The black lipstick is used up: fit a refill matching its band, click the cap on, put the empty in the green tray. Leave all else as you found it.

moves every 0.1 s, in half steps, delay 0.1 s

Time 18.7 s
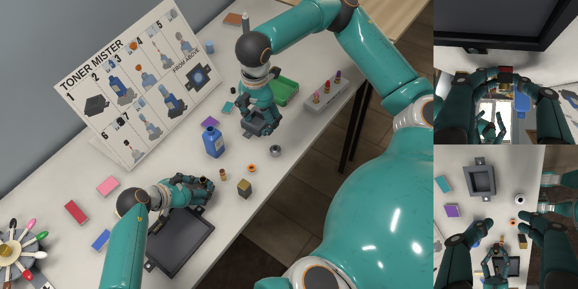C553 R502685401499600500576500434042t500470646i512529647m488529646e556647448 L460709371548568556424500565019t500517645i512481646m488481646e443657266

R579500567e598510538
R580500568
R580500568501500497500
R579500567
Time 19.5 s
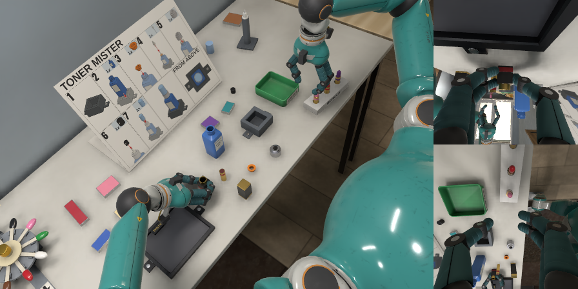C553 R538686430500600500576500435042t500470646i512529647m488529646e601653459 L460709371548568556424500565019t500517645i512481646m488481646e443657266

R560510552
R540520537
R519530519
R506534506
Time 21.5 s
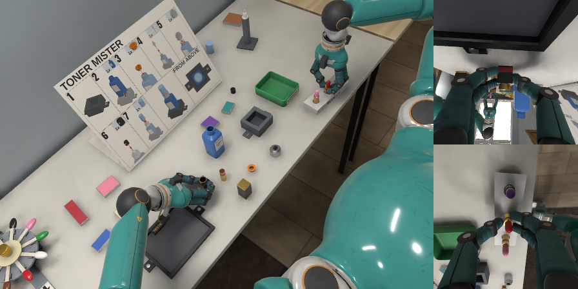C553 R552704442500600500576500435009t500488646i512514647m488515647e624657453 L460709371548568556424500565019t500517645i512481646m488482646e443657266

Rt500501500i500495500m500499500
R498498501t500503498i500498499m500498499
R500484500t500507496i500496498m500495498
R500466500t500509495i500496497m500494497
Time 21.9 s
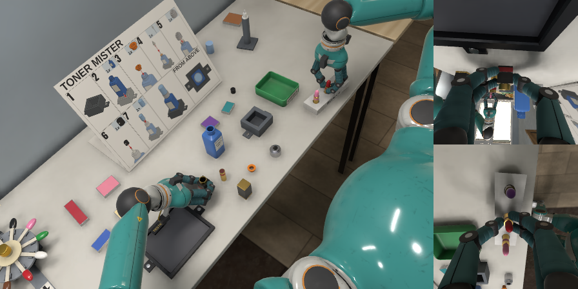C553 R552704442500600500576500435006t500490646i512512647m488513647e624657453 L460709371548568556424500565019t500517645i512481646m488482646e443657266

R500460500t500507497i500496498m500495498
R500464500
R500478500500498500500i500495498
hold
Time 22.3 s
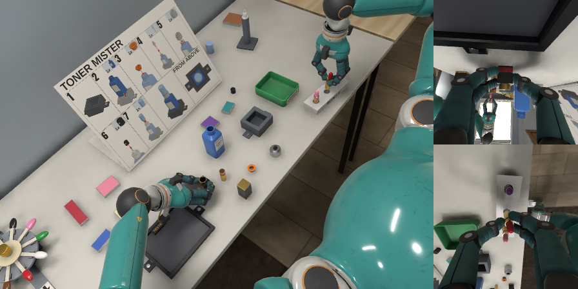C553 R552696442500600500576500435004t500491645i512512646m488513646e623657454 L460709371548568556424500565019t500517645i512481646m488482646e443657266

hold
Rm500495498
R500496500t500507497m500494498
R500476500
R496454497
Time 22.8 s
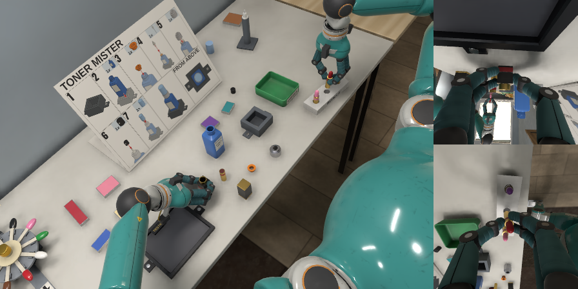C553 R552695442500600500577500436004t500491645i512512646m488513646e622656454 L460709371548568556424500565019t500517645i512481646m488482646e443657266

R484434488i500494498
R469424476e440478514
R445446457t500508497
R425478440m500493498
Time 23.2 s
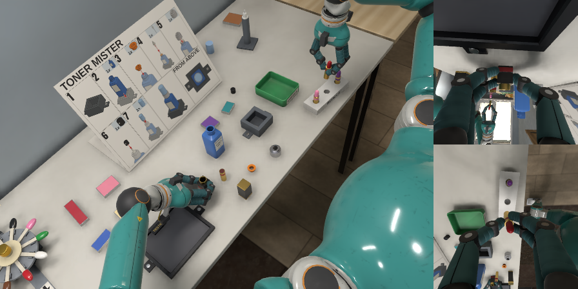C553 R548682440500600500577500436004t500491645i512512646m488513646e614654456 L460709371548568556424500565019t500517645i512481646m488482646e443657266

R415498435
R412500434500502500500
R414500433e399474489
R414502433e406466478
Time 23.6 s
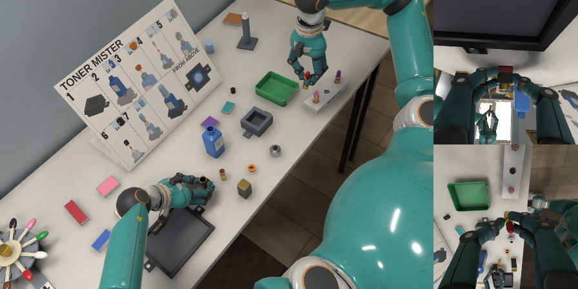C553 R531679426500600501576500435004t500491645i512512646m488513647e590650458 L460709371548568555424500565019t500517645i512481646m488482646e443657266

R415500435e406474473
R415502435e406482469
R415502435e408482461
R415500435
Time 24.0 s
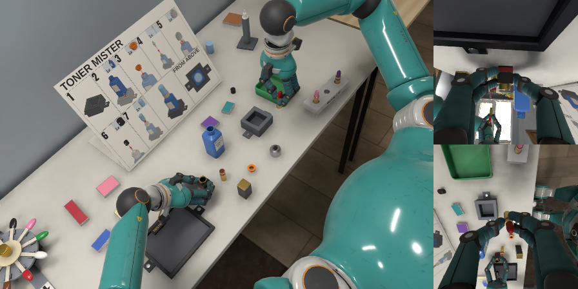C553 R512679412501600501576500435004t500491645i512512646m488513647e569644452 L460709371548568555424500565019t500517645i512481646m488482646e443657266

R415500435
R414500433498500501500
R414500433e420494436
R417500434e428490430
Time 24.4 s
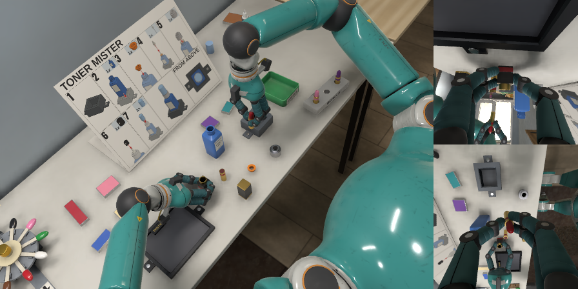C553 R493679398501600500576500435004t500491645i512512646m488513647e548642441 L460709371548568555424500565019t500517645i512481646m488482646e443657266

R415502435e429494422
R415502435501502502500e432498416
R415506435e435504408
R422512440e446510413
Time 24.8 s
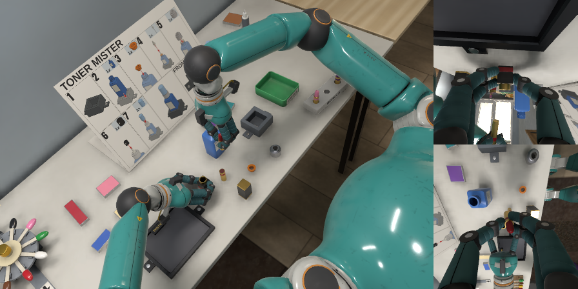C553 R474679383501600500576500435004t500491645i512512646m488513647e532641423 L460709371548568555424500565019t500517645i512481646m488482646e443656266

R446536459498500501500e462520446
R471560479e479530486
R490560494
R497544499
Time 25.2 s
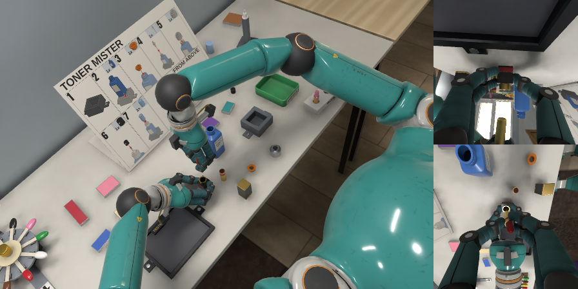C553 R461687374501600500575499434004t500491645i512512646m488513647e523645411 L460709371548568556424500565019t500517645i512481646m488482646e443657266

R500522500
hold
hold
hold
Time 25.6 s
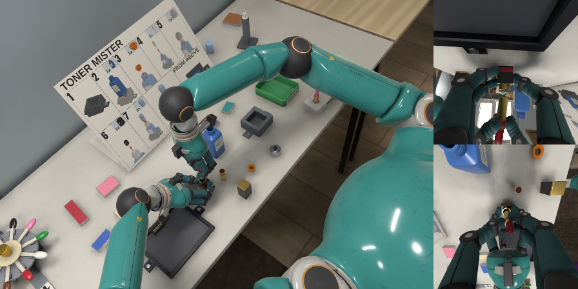C553 R461693374500600500575500434004t500491645i512512646m488513647e523648413 L460709371548568556424500565019t500517645i512481646m488482646e443657266

R498504505494500497500
R495506507487500493500
R496510505490500494500m500492497
R498512501
